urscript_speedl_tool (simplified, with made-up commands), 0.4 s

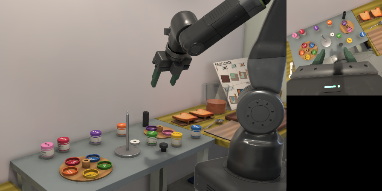R 71 223 1071, -23 83 51, 91 -1 42, 62. Camera 1309, 0 24 97, 100 -1 0

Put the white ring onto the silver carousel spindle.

speedl(in_tool([-0.035, -0.211, -0.025, 0.31, 0.25, -0.40]), a=5)
rq_move(112)
